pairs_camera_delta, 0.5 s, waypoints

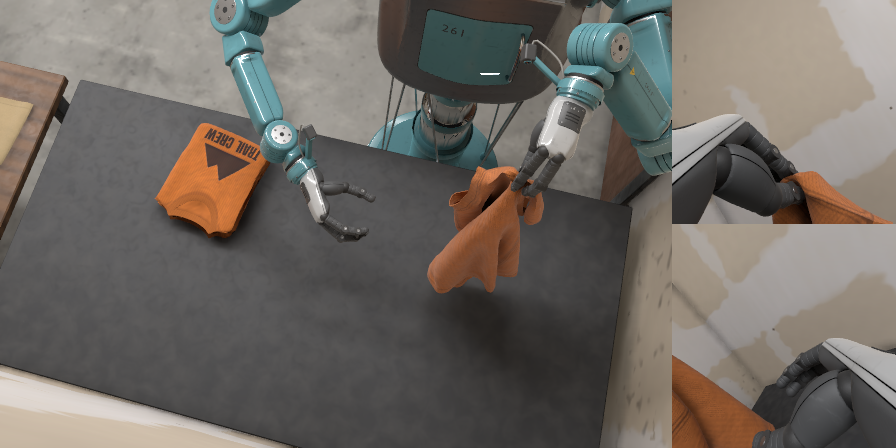R 55 -19 1317, 96 25 11, -21 93 -29, 52, tips 15 13 125, 21 80 125, 4 81 125. L 274 -59 1009, -35 71 61, 18 -59 79, 0, tips 16 -35 125, 22 -49 125, 4 -49 125. Base. Camera 1528, -2 -31 -95

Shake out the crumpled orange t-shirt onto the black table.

R: position x=+0 y=+0 z=+0 grip=+1 thumb thumb_x=+0 thumb_y=+0 thumb_z=+0 index index_x=+0 index_y=+0 index_z=+0 | L: position x=+0 y=+0 z=+0 thumb thumb_x=+5 thumb_y=-41 thumb_z=-21 index index_x=-5 index_y=+26 index_z=-15 middle middle_x=+1 middle_y=+13 middle_z=-8
